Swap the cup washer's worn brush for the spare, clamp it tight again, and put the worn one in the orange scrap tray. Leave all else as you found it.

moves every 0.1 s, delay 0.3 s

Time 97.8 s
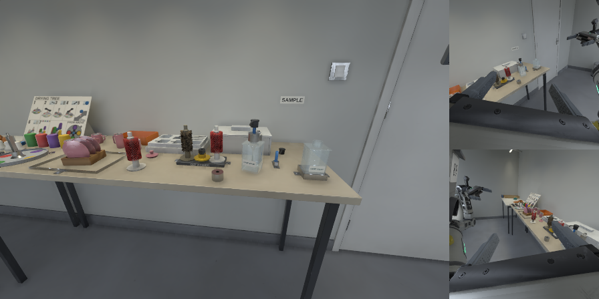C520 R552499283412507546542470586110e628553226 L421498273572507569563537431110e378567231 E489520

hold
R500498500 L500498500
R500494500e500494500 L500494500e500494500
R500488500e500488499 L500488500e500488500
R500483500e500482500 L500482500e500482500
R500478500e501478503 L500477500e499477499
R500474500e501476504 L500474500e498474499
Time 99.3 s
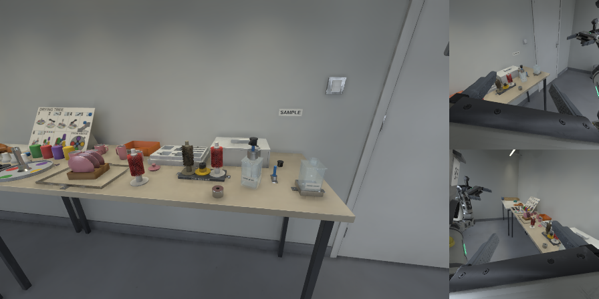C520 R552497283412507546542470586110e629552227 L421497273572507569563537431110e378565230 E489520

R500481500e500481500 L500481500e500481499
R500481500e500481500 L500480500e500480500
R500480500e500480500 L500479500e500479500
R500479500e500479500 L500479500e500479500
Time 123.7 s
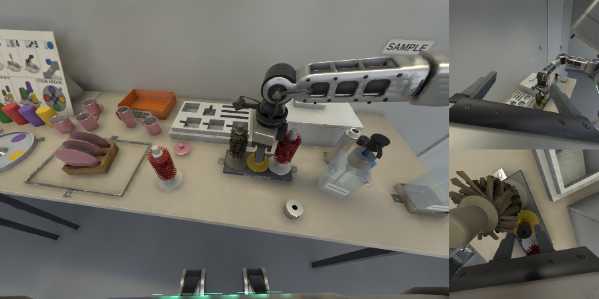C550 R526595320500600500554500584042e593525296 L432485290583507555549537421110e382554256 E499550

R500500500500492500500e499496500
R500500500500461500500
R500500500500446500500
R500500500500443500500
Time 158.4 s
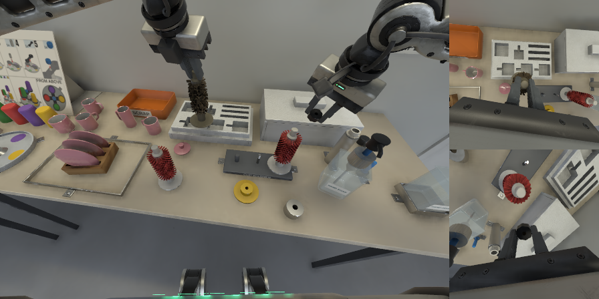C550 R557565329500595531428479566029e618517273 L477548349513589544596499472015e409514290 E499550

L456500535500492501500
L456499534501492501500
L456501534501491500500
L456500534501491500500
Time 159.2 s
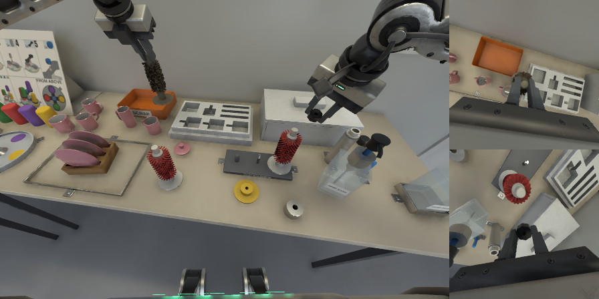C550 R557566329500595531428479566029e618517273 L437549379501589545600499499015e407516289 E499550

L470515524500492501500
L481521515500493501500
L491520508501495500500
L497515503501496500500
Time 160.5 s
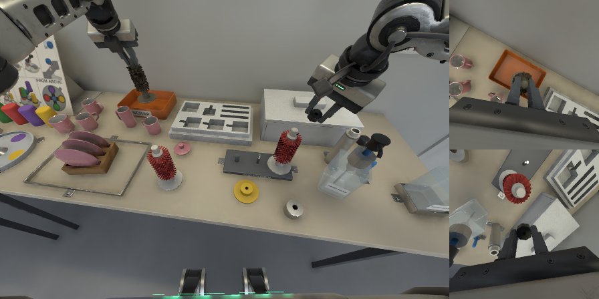C550 R557566329500595530428479566029e617517273 L420560391493589545599500516015e417522295 E499550

L501520500
L500514499
L499509499
L500505500
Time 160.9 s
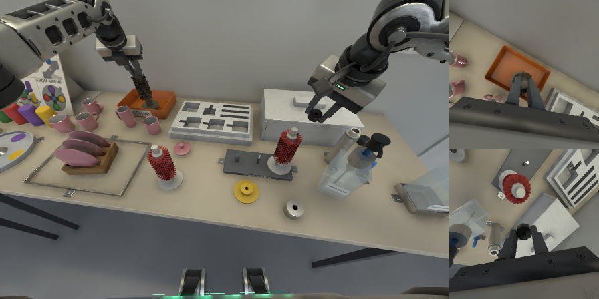C550 R557566329500595530428479566029e618517273 L420570391493589545599500516015e416526295 E499550

L500502500500500500527
hold
L500500500
hold
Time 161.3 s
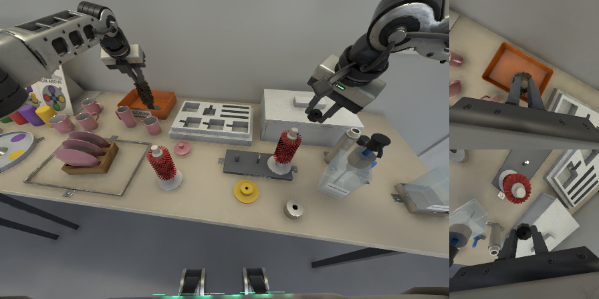C550 R557566329500595530428479566029e618517273 L420574391493589545599500516015e415528295 E499550

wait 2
L500494500
L500487500
L502478497499501500500
L504474491498502500500
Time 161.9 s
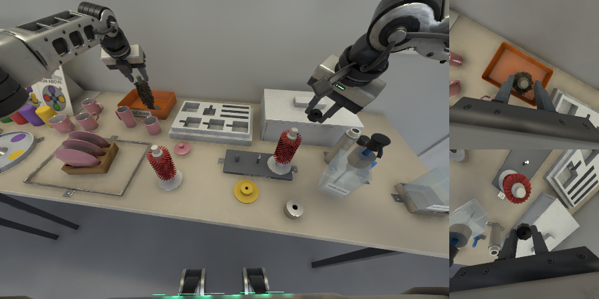C550 R557566329500595530428479566029e617517273 L420574391493589545599500516042e415527295 E499550

L509480479498504500500
L515491466498504500500
L519499456497505500500
L521501451497505500500
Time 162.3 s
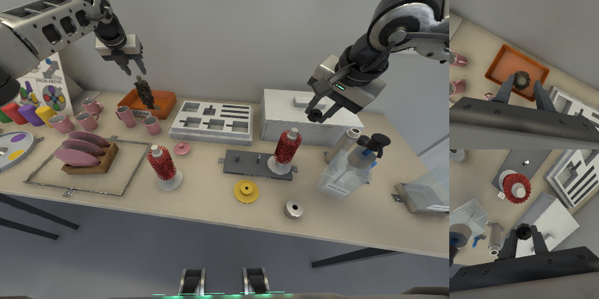C550 R557566329500595530428479566029e617517273 L421564389494590544599500514042e411523293 E499550

L522502449497505500500
L523501449497505500500
L523501449496506500500e481497482
L523501449496506500500e484494483
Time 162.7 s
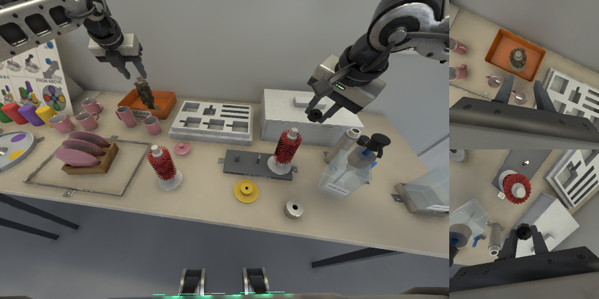C550 R557566329500595530428479566029e617517273 L430563370496591542600501507042e397522283 E499550

L523502449496505499500
L523502449496505499500
L523501449496505500500
L523501449496505500500
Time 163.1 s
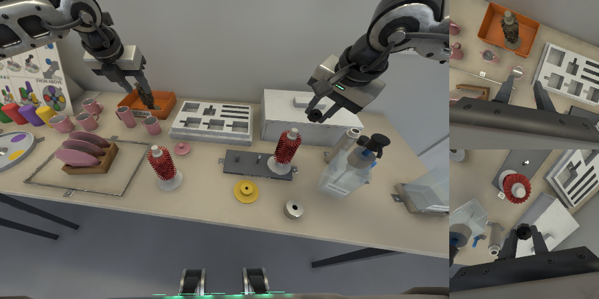C550 R557566329500595530428479566029e617517273 L439564349499592538600501499042e390521275 E499550

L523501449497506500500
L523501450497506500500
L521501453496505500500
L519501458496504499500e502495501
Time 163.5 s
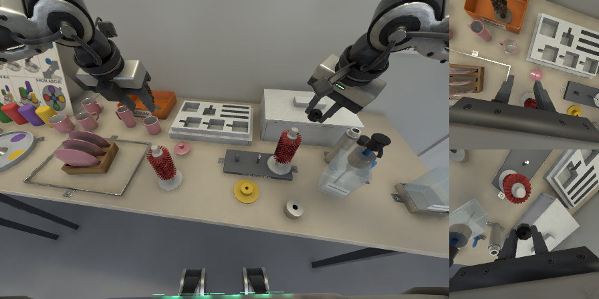C550 R557565329500595530428479566029e617517273 L449564328502594534600501491042e387521271 E499550

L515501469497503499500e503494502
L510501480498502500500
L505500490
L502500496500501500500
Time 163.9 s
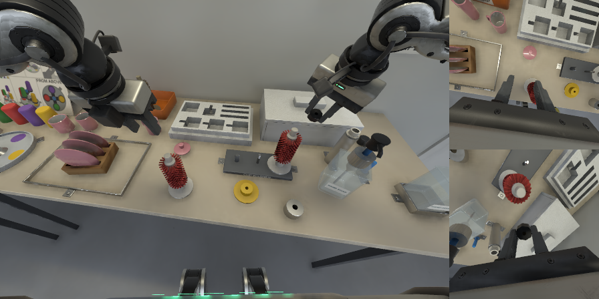C550 R557566329500595530428479566029e617517273 L458564309505595530599500484042e387519271 E499550

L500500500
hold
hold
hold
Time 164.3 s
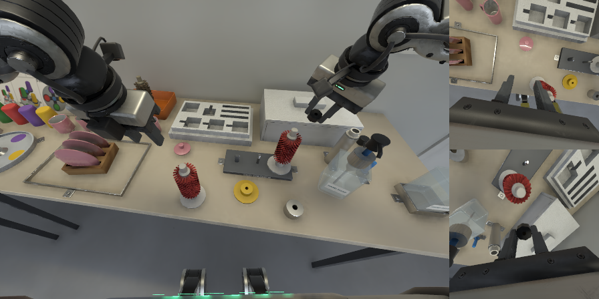C550 R557566329500595530428479566029e617517273 L460565305505596529599500483042e387519272 E499550

L505500497499502500500
L511500493499505500500
L521501487499509500500
L529501483499512501500
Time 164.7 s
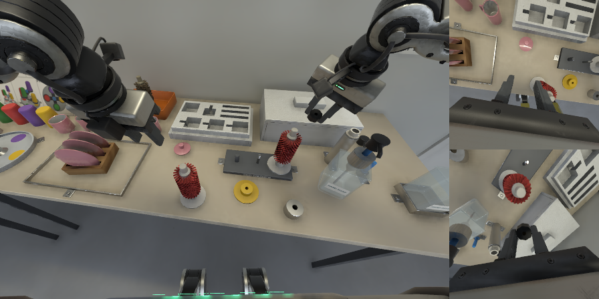C550 R557566329500595530428479566029e618517273 L460565305505596529598500482042e388519272 E499550

L533501480498514501500
L532500480498514500500
L524501485499510500500
L515501490499506500500
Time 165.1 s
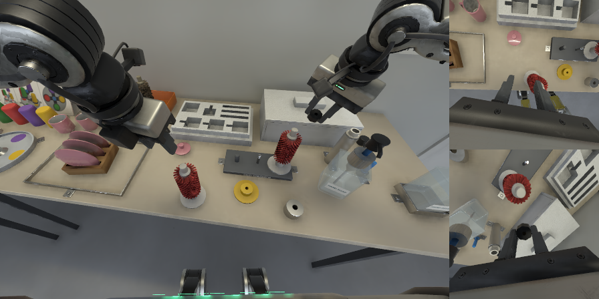C550 R557566329500595530428479566029e617517273 L472565299509596526594501466042e395517280 E499550

L507500495
hold
L500500501500501500500
L500500501
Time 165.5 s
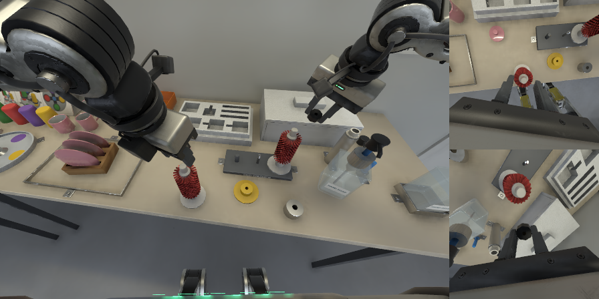C550 R557566329500595530428479566029e617517273 L479565294511597523590500456042e401516285 E499550

hold
hold
L499505500
L499511501
L499518501e498506500
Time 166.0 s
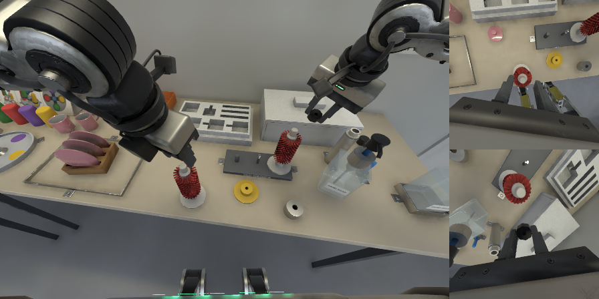C550 R557566329500595530428479566029e617517273 L479565294511597523590500456042e401516285 E499550

L500521500
L500518500
L500512500
L500506500
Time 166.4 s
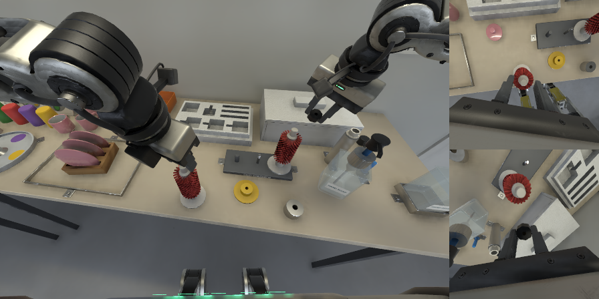C550 R557566329500595530428479566029e617517273 L479572294511597523590500456042e400519285 E499550

L500502500
hold
L500500500500500500460
L500500500500500500460
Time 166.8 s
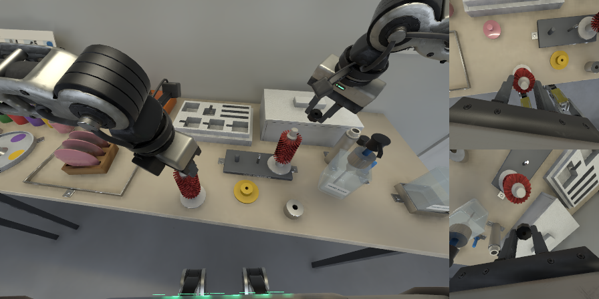C550 R557565329500595531428479566029e617517273 L479575294511597523590500456042e400521285 E499550

L500500500500500500473
hold
hold
hold
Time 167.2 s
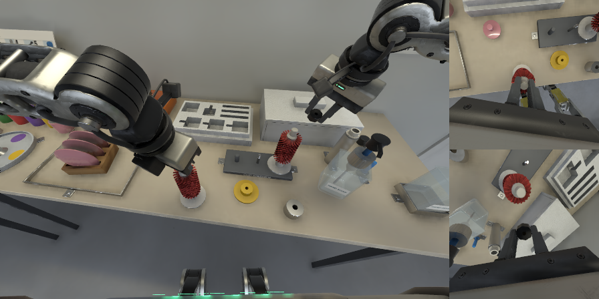C550 R557566329500595530428479566029e617517273 L479575294511597523590500456015e400521285 E499550

L500494500
L501488501
L506481506500501500500
L514478512500502500500
L525481522500503500500
L534485529501504500500
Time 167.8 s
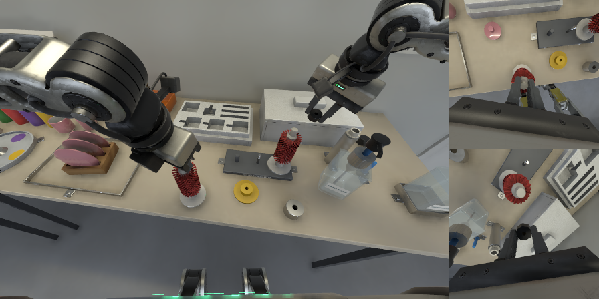C550 R557565329500595531428479566029e618517273 L480570295511597523589500455015e401519286 E499550

L538487533501504500500
L538487534501504499500
L538487534500504499500
L537488533500503499500
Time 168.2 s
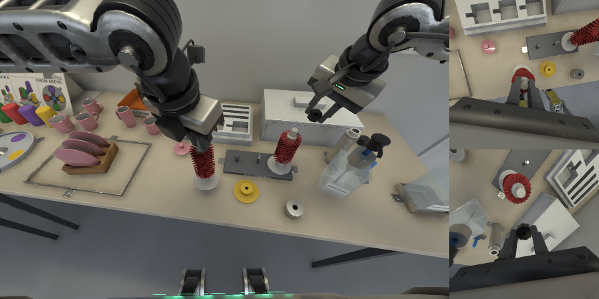C550 R557566329500595530428479566029e617517273 L494563308512597522587500450015e414515293 E499550

L531494527501503500500
L522502519501503500500
L512508511
L504509505
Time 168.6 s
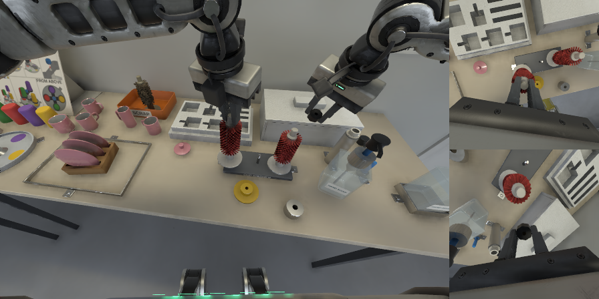C550 R557566329500595530428479566029e617517273 L507559320514597521584500446015e429514298 E499550

L501506501500501500500
hold
hold
hold
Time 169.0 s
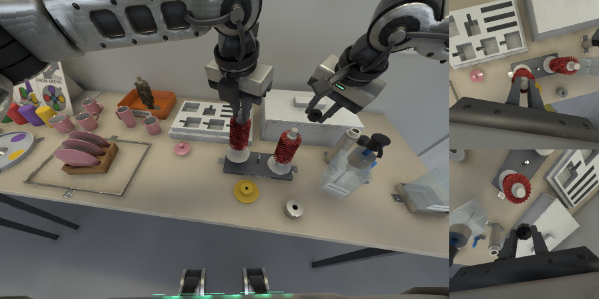C550 R557566329500595530428479566029e617517273 L510562323514597521583500445015e432516299 E499550

hold
L500503501
L500507502
L500509502
L500510501
L500513500
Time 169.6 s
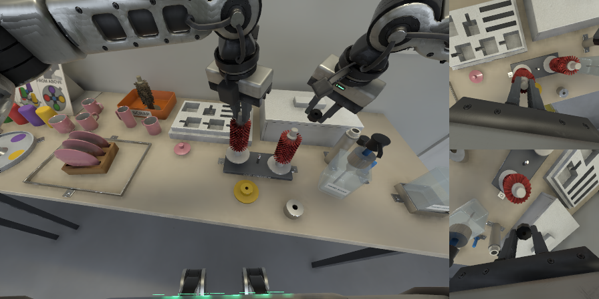C550 R557566329500595530428479566029e617517273 L510564323514597521583500444015e432516299 E499550

L500515500
L500513500
L500510500
hold
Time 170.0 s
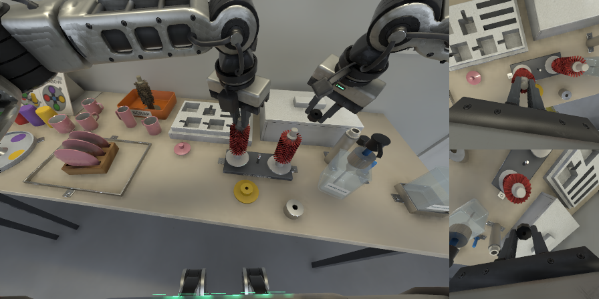C550 R557566329500595530428479566029e617517273 L510569324514597521583500444015e432519299 E499550

L500501500
hold
hold
L500501500500500500533
hold
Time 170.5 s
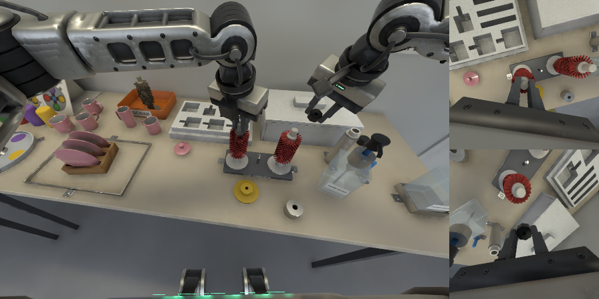C550 R557566329500595531428479566029e617517273 L510571324514597521583500444015e432520300 E499550

hold
hold
L500496500
L500491500e499493499
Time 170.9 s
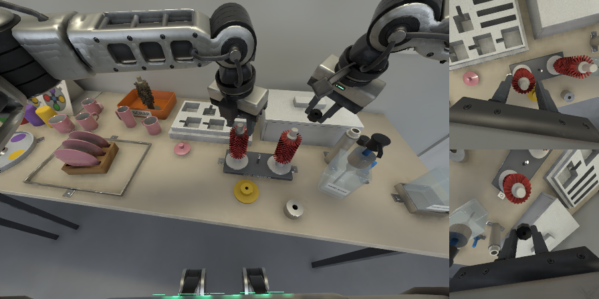C550 R557566329500595530428479566029e617517273 L510572324514597521583500444048e432521300 E499550

L500486500e498488498
L500484498501499499500e499489498
L500486494502497499500
L500491486504495498500
L502501477507492497500
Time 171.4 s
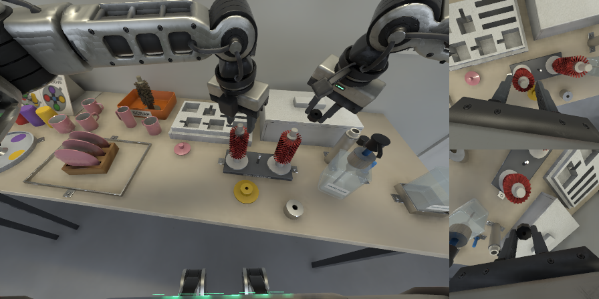C550 R557566329500595530428479566029e617517273 L510568324514597522583500444048e431517299 E499550

L506515470510489497500
L509526466511487496500
L509531465511487496500
L508533468510487496500
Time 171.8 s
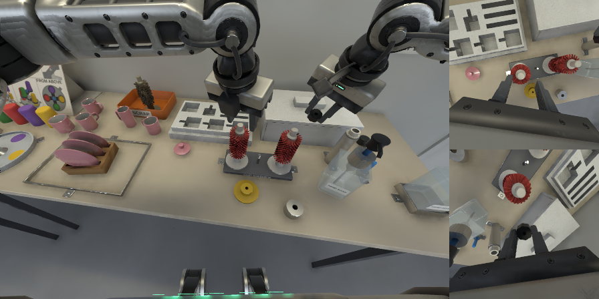C550 R557565329500595530428479566029e618517273 L511566316515594531588501453048e432515299 E499550

L506536474511486495500
L505538482511487495500
L503537488510488496500
L501531494507490497500
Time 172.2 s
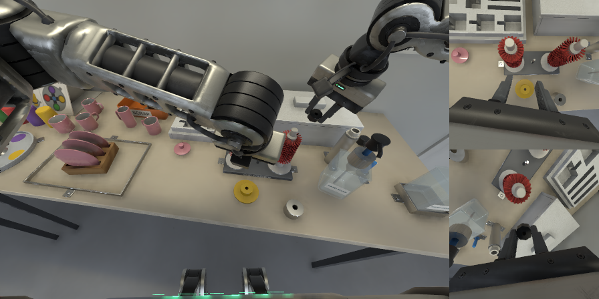C550 R557565329500595530428479566029e617517273 L515579303513587548595503470048e443520301 E499550

L500522498505493498500
L499512500503496498500
L500505500501499499500
hold
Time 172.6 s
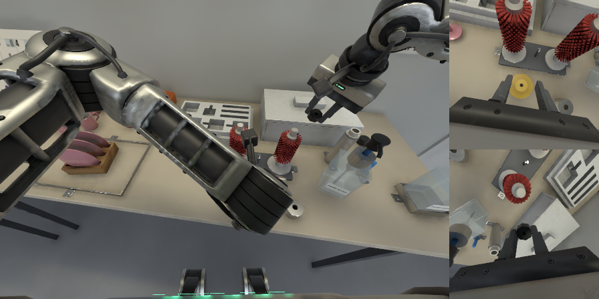C550 R557566329500595530428479566029e617517273 L516593298508579561599500486048e454529301 E499550

hold
hold
L500505500
L500512500
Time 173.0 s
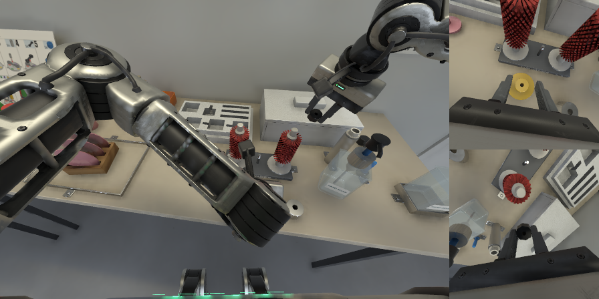C550 R557566329500595530428479566029e617517273 L516596298508578562599500488048e454530301 E499550

L500519499
L500522499
L500519500
L500513500
L500506500
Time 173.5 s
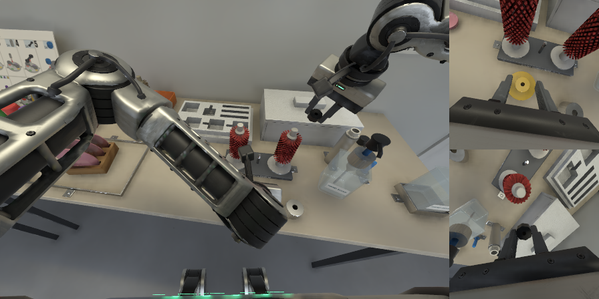C550 R557566329500595530428479566029e617517273 L516601298508578562599500488048e456534301 E499550

L500502500
hold
L499500500500500500460
L500500500500500500460
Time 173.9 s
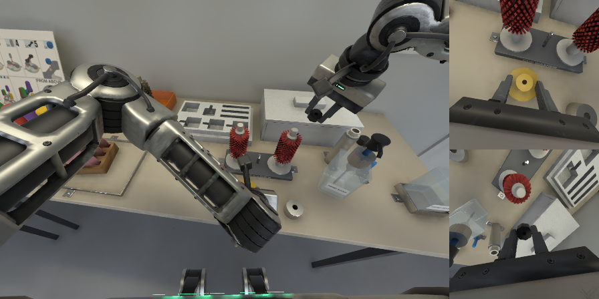C550 R557566329500595530428479566029e617517273 L516606298508578562599500488048e456536301 E499550

L500500500500500500467
hold
hold
hold
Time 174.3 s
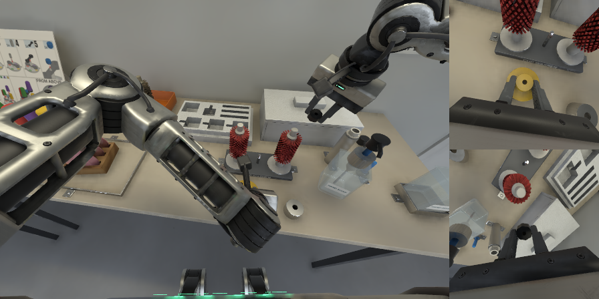C550 R557566329500595530428479566029e617517273 L516606298508578562599500488033e456536301 E499550

L500493500
L500485500e499488501
L503473502e500480501
L507465505e500479501
L517468513
L525478524
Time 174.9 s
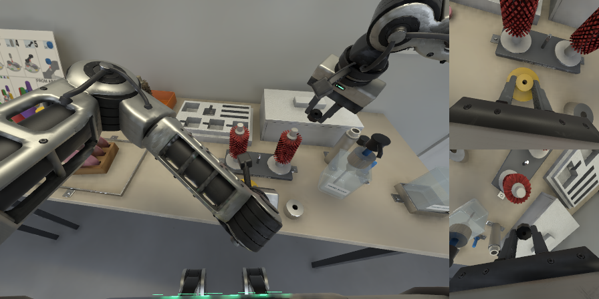C550 R557566329500595530428479566029e618517273 L517600298508578562599499488033e456532301 E499550

L522489533
L512496537
L505500536
L504501531
